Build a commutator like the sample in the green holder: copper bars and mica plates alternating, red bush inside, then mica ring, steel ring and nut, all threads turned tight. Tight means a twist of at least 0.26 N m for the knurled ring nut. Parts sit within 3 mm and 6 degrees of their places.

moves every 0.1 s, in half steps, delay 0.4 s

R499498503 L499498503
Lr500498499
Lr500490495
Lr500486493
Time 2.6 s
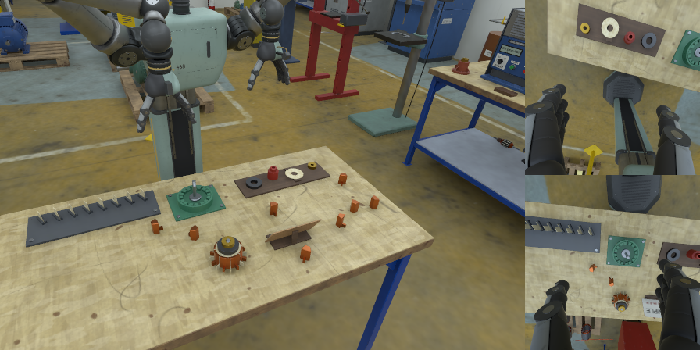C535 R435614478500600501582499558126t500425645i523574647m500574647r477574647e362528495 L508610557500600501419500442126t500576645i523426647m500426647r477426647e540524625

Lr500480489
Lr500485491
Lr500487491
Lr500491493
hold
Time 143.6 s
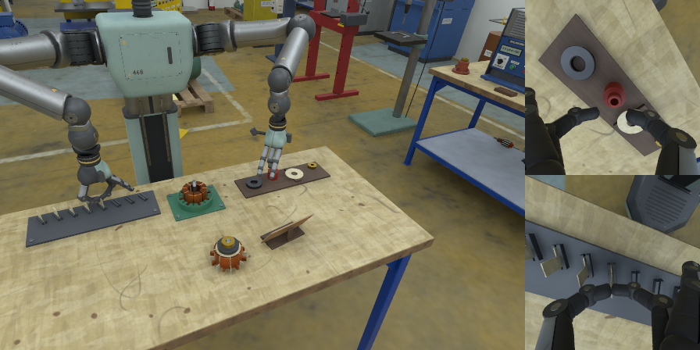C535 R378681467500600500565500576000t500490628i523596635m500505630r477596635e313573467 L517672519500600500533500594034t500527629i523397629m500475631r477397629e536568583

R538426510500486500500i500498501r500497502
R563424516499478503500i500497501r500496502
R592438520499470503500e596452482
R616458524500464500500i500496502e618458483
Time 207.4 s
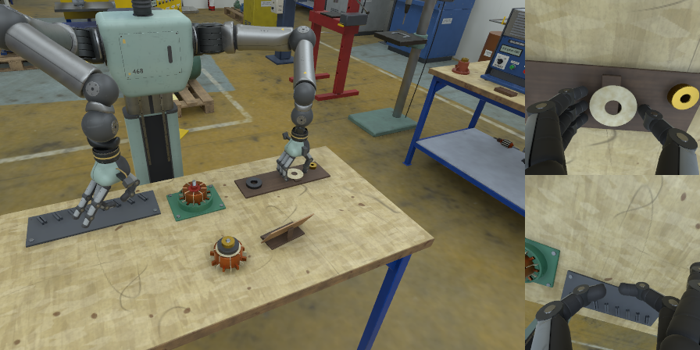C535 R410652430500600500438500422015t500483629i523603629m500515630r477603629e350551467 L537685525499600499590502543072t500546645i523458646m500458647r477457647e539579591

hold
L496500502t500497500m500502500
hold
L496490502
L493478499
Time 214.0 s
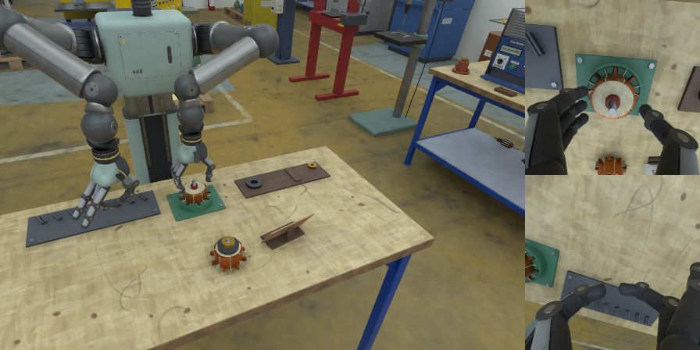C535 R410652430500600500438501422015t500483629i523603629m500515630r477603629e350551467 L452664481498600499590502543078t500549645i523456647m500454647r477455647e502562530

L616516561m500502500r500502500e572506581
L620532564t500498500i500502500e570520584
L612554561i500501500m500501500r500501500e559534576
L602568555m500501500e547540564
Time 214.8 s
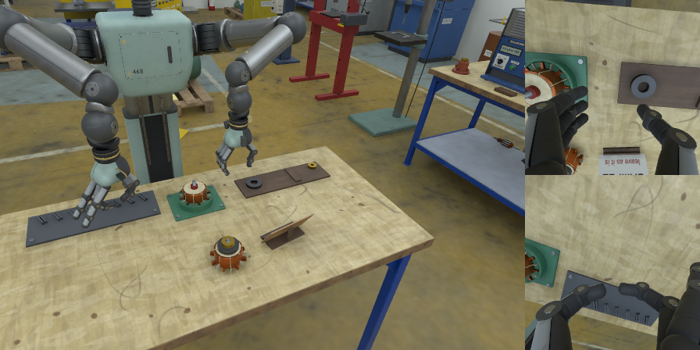C535 R410652430500600500438501422015t500483629i523603629m500515630r477603629e350551467 L490666502497600499590503543072t500545645i523456647m500456647r477456647e528565561

L499502503499500498500
hold
hold
hold
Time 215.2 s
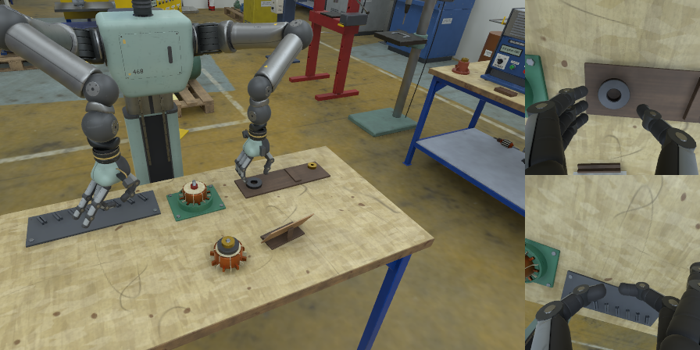C535 R410652430500600500438501422015t500483629i523603629m500515630r477603629e350551467 L500676507497600499590503543072t500545645i523456647m500456647r477456647e532569566

hold
hold
L496498500
hold
hold
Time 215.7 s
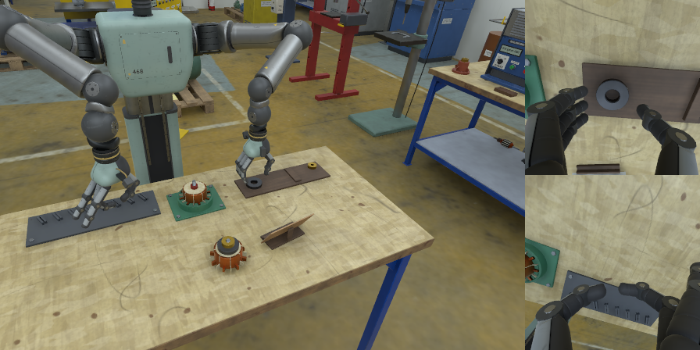C535 R410652430500600500438501422015t500483629i523603629m500515630r477603629e350551467 L500676507498600499590502543072t500545645i523456647m500456647r477456647e532569566

hold
L495502504
L494508505
L495516504
L497522504
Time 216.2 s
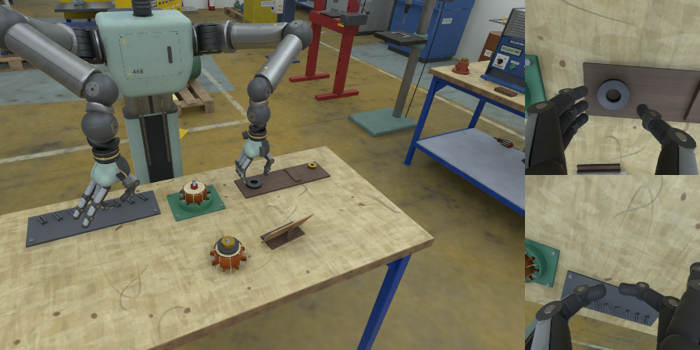C535 R410652430500600500438501422015t500483629i523603629m500515630r477603629e350551467 L500676507498600499590502543072t500545645i523456647m500456647r477456647e531569565

L499526503
L498526501t500498500i500502500m500501500r500502500
L498522501t500495500i500505500m500505500r500505500
L498514501
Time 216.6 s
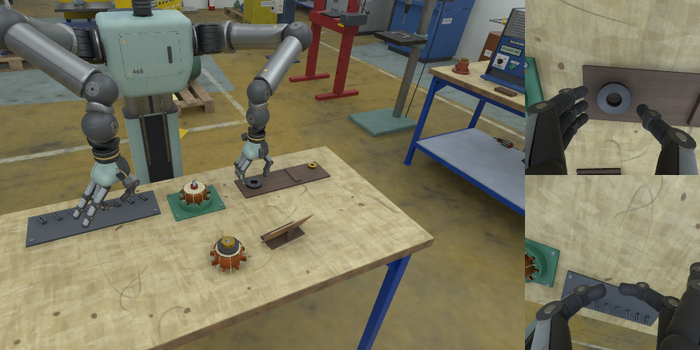C535 R410652430500600500438501422015t500483629i523603629m500515630r477603629e350551467 L499680508498600499590502543072t500545645i523456647m500456647r477456647e532571565

L499506503t500495500i500505500m500505500r500505500
Lt500495500i500505500m500505500r500505500
Li500505500m500505500r500505500
L498502501500500500500t500495500i500505500m500505500r500505500
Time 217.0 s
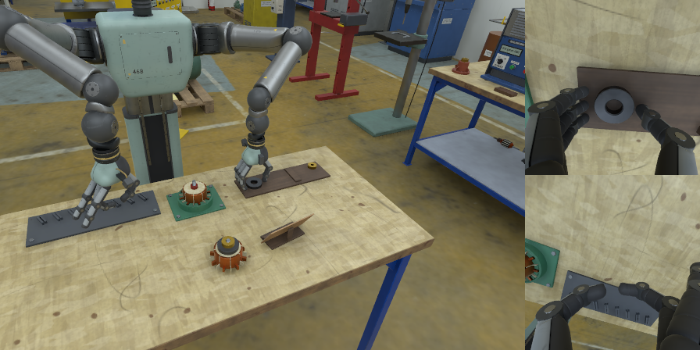C535 R410652430500600500438501422015t500483629i523603629m500515630r477603629e350551467 L499684508498600499590502543066t500542645i523460647m500459647r477460647e531574563

Lt500495500i500505500m500505500r500505500
Lt500495500i500505500m500505500r500505500
Lt500499500i500505500m500505500r500505500
Li500505500m500501500r500505500
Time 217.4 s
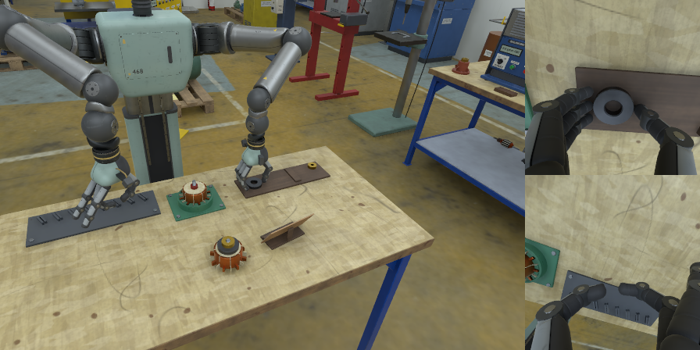C535 R410652430500600500438501422015t500483629i523603629m500515630r477603629e350551467 L499685508499600499590501543059t500541645i523465647m500464647r477465647e531574563

Li500505500r500505500
Li500505500r500505500
Lt500499500i500505500r500505500
Li500505500r500505500
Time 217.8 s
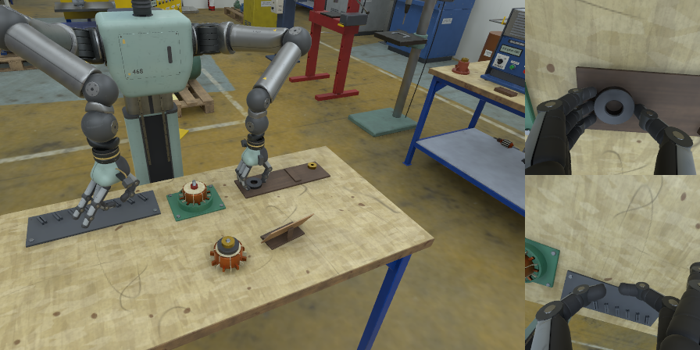C535 R410652430500600500438501422015t500483629i523603629m500515630r477603629e350551467 L499685507499600499590501543056t500540645i523470647m500467647r477470647e531574563

Li500505500r500505500
Lt500499500i500501500r500501500
Lt500494500i500502499m500503499r500502499
Lt500488499i500505499m500506499r500504499
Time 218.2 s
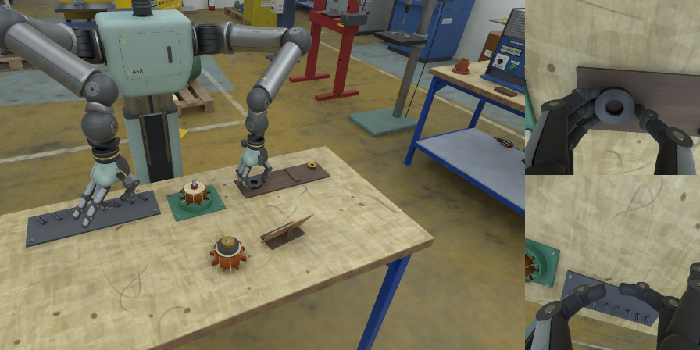C535 R410652430500600500438501422015t500483629i523603629m500515630r477603629e350551467 L499684507498600499590502543057t500541645i523474647m500467647r477477647e531574563

Lt500485498i500507498m500507499r500507498
hold
Lt500485498i500507498m500507499r500507498
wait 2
L497492504
L494478501
L480454492
L461434483e482462477
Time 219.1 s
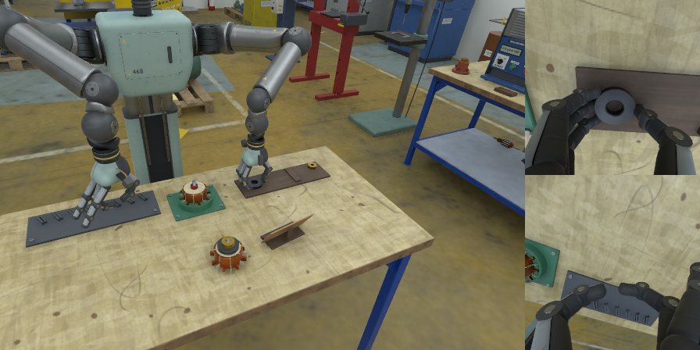C535 R410652430500600500438501422015t500483629i523603629m500515630r477603629e350551467 L499685508499600499590501543054t500539645i523475646m500468647r477477647e531574563

L436416469
L411408454
L391412444
L382426439e428458415
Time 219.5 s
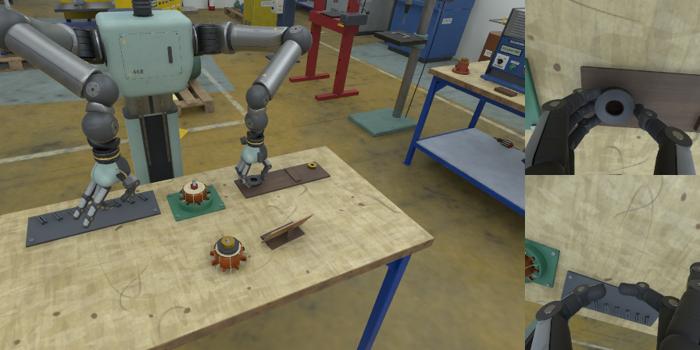C535 R410652430500600500438500422015t500483629i523603629m500515630r477603629e350551467 L497678506498600499590502543054t500539645i523475646m500468647r477477647e530569562

L382448439e421470414
L385470442e418486418
L405498455e428506430
L431518467e443514447
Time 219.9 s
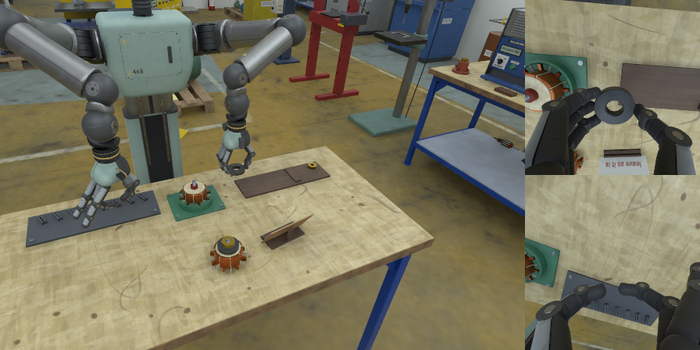C535 R410652430500600500438501422015t500483629i523603629m500515630r477603629e350551467 L477660496499600499590501543054t500539645i523475646m500468647r477477647e518560547

L457524481
L480520490
L495510498
L501502502
